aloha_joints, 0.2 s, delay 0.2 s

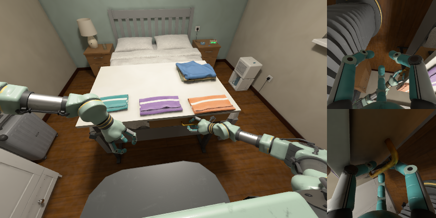R joints 32 54 -67 89 -123 14 17, 542 -264 748, 64 47 -61, -69 0 -72, 28, tips 0 -22 147, 19 11 146, -19 11 147. L joints 101 39 -124 122 -98 55 91, 374 116 915, -13 -31 -94, 83 48 -27, 40, tips 0 28 147, 24 -14 147, -24 -14 147. Torso joints 401. Base. Head -8 48. Camera 103 -12 1434, 66 -9 -74, -14 -99 0
[1.770, 0.686, -2.156, 2.129, -1.705, 0.960, 1.583, 0.28, 0.000, 0.028, 0.147, 0.024, -0.014, 0.147, -0.024, -0.014, 0.147, 0.560, 0.940, -1.170, 1.548, -2.148, 0.238, 0.298, 0.20, 0.000, -0.022, 0.147, 0.019, 0.011, 0.146, -0.019, 0.011, 0.147, 0.401, 0.000, 0.000, 0.000, -0.141, 0.836]

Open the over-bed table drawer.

[1.770, 0.686, -2.156, 2.129, -1.705, 0.960, 1.583, 0.28, 0.000, 0.029, 0.147, 0.024, -0.014, 0.147, -0.024, -0.014, 0.147, 0.565, 0.940, -1.178, 1.545, -2.139, 0.237, 0.294, 0.11, 0.000, -0.015, 0.147, 0.014, 0.009, 0.146, -0.013, 0.007, 0.147, 0.401, 0.000, 0.000, 0.000, -0.142, 0.836]
